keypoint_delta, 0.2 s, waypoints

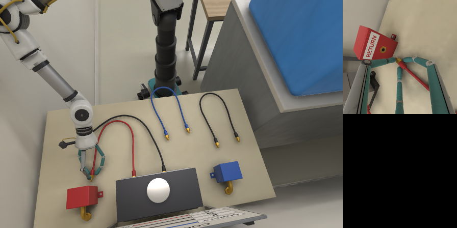R -311 840 75, 0 71 -71, 0 71 71, 25, tips 0 -20 199, 16 9 199, -17 9 199. Base. Camera 1716, 4 91 40, 100 -5 0

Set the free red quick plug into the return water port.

R501504499499497497499503503i500500500m500500500 B500500500
